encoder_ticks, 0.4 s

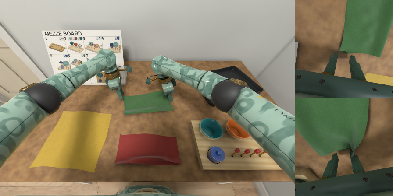R joints 77 3 -82 46 101 -118 -14, 570 -124 26, -9 -31 -95, 99 11 -13, 31. L joints 74 15 -70 47 111 -106 -22, 580 146 29, -18 -17 -97, -98 -9 19, 31. Torso joints 314. Base. Head 0 52. Camera 151 0 544, 62 0 -78, 0 -100 0
2921,2086,1113,2570,3192,700,1887,31,2889,2221,1249,2584,3316,838,1802,31,314,0,0,2048,2049,2635

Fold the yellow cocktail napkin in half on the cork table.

2934,2157,1147,2662,3215,714,1906,31,2903,2265,1244,2687,3307,826,1848,31,314,0,0,2048,2049,2635
